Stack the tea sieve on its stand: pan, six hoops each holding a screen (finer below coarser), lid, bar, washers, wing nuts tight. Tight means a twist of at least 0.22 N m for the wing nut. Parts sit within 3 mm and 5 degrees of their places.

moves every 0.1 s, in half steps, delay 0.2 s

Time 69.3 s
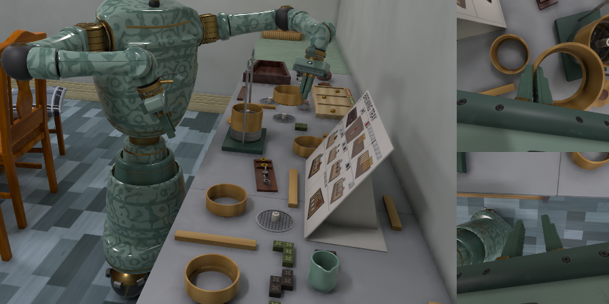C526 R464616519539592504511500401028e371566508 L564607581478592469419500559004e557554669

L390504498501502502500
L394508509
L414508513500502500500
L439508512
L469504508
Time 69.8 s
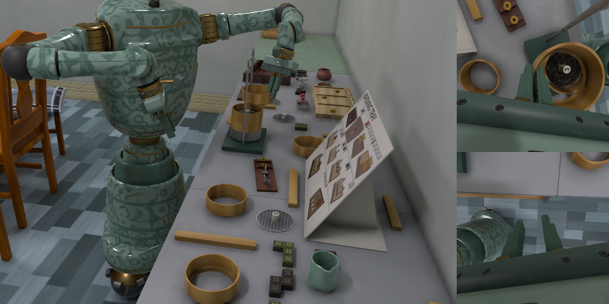C526 R464616519539592504511500401028e371566507 L537607578476592470421500562004e557552666

hold
hold
hold
hold
L498514501499500503500
L498528501497500503500
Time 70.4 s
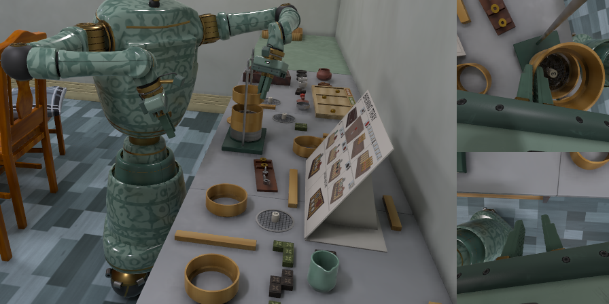C526 R464616519539592504511500401028e371566507 L531608579476592470422500562004e557552666

L498532501
L499526503
L499522503
L498520501
L500512500
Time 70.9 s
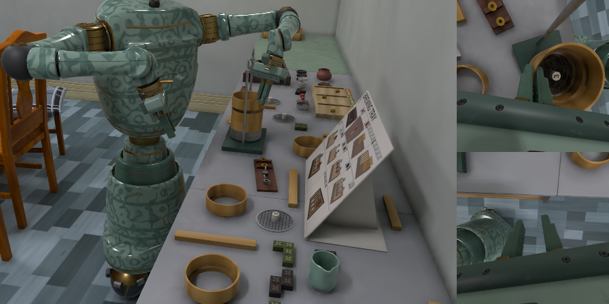C526 R464616519539592504511500401028e371566507 L531614579475592469422500562004e558555667

hold
hold
L501502502500500500514
hold
hold
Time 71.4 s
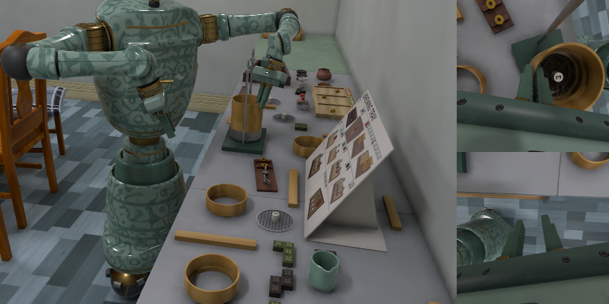C526 R464616519539592504511500401028e371566507 L531616579475591468422500562004e558556666

L498498501
L498494501
L498476501
L501458502
L505454503500498500500
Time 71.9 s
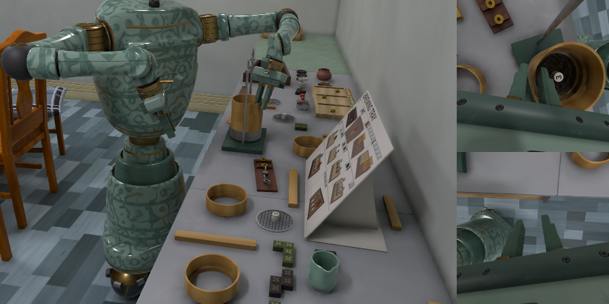C526 R464616519539592504511500401028e371566507 L531616579475591468422500562018e558557667

L513460506500494500500
L540470519500486500500
L569478530500480500500e495492548
L591486540500472500500
L598490544500466500518
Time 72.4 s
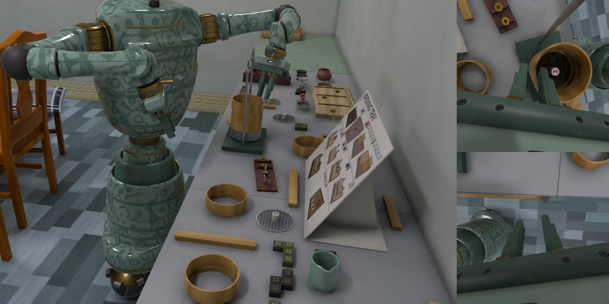C526 R464616519539592504511500401028e371566507 L535606581477591467419500558018e557553670

L600496543502464499500
L601498539502462499500
L596502538500460500500
L593504535500460500500
L591506534501462497500
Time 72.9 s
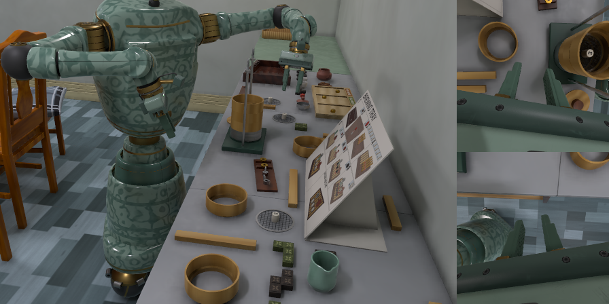C526 R464616519539592504511500401028e371566508 L560604592487592462405499532036e555555683

L590510530501462497500
L587512528501460497500
L587514528500460500500
L586518531499462498500
L585524534499462498500e503502497
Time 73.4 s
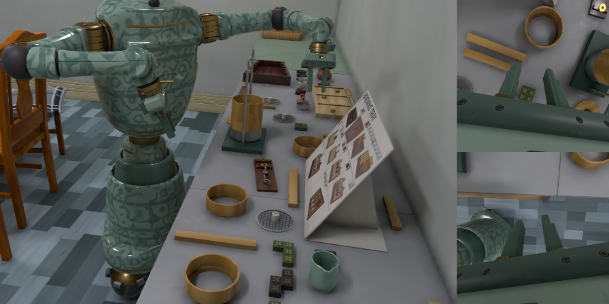C526 R464616519539592504511500401028e371566508 L584607601501592460400499496036e554558688

L581528537502462499500
L580532539502462499500
L579540544501460497500
L578546546499460498500
L576554551499462498500
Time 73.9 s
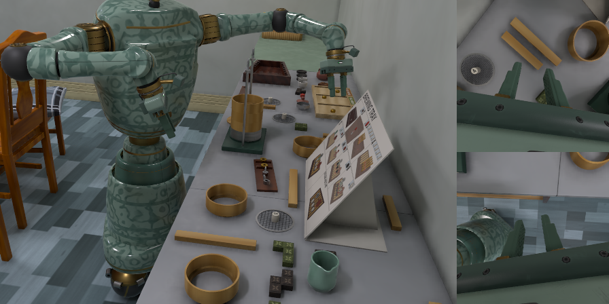C526 R464616519539592504511500401028e371566507 L606614610514592464407499462036e555559687

L574560554500462500500
L571564557502464499500
L566562554501468497500
L552550544499478498500
L536536533499486498500
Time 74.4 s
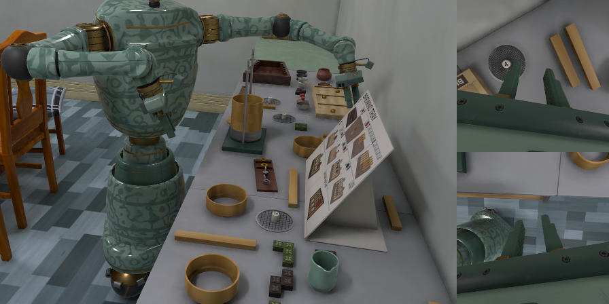C526 R464616519539592504511500401028e371566507 L626628624525592471426499433036e556565684

L518518515500492500500
L506506504
hold
hold
L498514501
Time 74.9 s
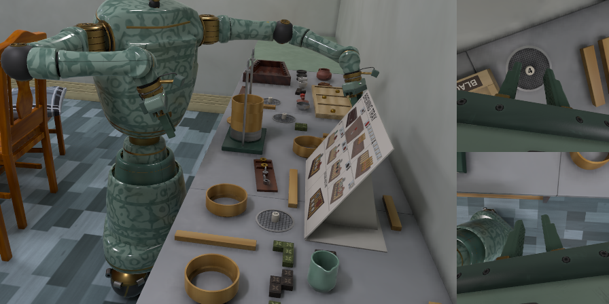C526 R464616519539592504511500401028e371566507 L635637632529592475435499424036e557569679

L499532503
L501548502499500498500
L500552500
L498542501
L498528501
